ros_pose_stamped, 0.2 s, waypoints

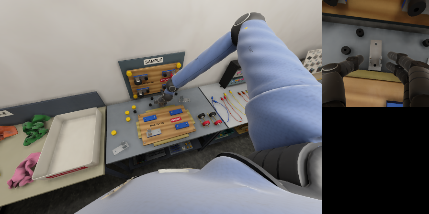R 791 -172 78, 55 6 -83, 12 -99 1, 58, tips 0 -41 176, 15 40 178, -15 39 178. Camera 131 -21 865, 59 -13 -79, -22 -98 0
pose: {position: {x: 0.7909, y: -0.1716, z: 0.0777}, orientation: {x: -0.956, y: -0.059, z: -0.288, w: 0.013}}
gripper: {position: 0.0580}
thumb: {thumb_x: 0.0000, thumb_y: -0.0410, thumb_z: 0.1764}
index: {index_x: 0.0152, index_y: 0.0398, index_z: 0.1778}
middle: {middle_x: -0.0152, middle_y: 0.0394, middle_z: 0.1778}

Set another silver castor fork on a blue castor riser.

pose: {position: {x: 0.7898, y: -0.1730, z: 0.0592}, orientation: {x: -0.955, y: -0.058, z: -0.289, w: 0.014}}
gripper: {position: 0.0495}
thumb: {thumb_x: 0.0000, thumb_y: -0.0366, thumb_z: 0.1763}
index: {index_x: 0.0152, index_y: 0.0353, index_z: 0.1778}
middle: {middle_x: -0.0152, middle_y: 0.0349, middle_z: 0.1778}
